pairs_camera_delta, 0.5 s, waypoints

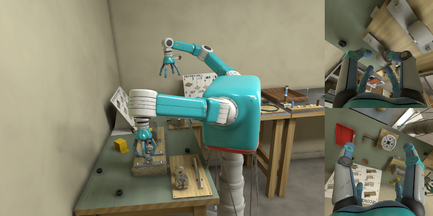R 52 -241 1448, 9 94 33, -40 34 -85, 126, tips 0 -73 123, 72 0 123, 0 72 123, -72 0 123. L -83 222 981, 7 99 9, 4 -10 99, 42, tips 0 28 123, 30 0 123, 0 -28 123, -30 0 123. Base. Camera 634, -8 -94 -33

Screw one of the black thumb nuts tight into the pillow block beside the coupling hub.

R: position x=-1 y=+0 z=+0 middle middle_x=+0 middle_y=+0 middle_z=+0 ring ring_x=+0 ring_y=+0 ring_z=+0 | L: position x=-183 y=-9 z=+20 rotation rx=+11.9 ry=+29.4 rz=+7.4 grip=+1 thumb thumb_x=+0 thumb_y=-1 thumb_z=+0 index index_x=-2 index_y=+0 index_z=+0 middle middle_x=+0 middle_y=+0 middle_z=+0 ring ring_x=+3 ring_y=+0 ring_z=+0 | base forward=+0 left=+0 turn_left=+0.0
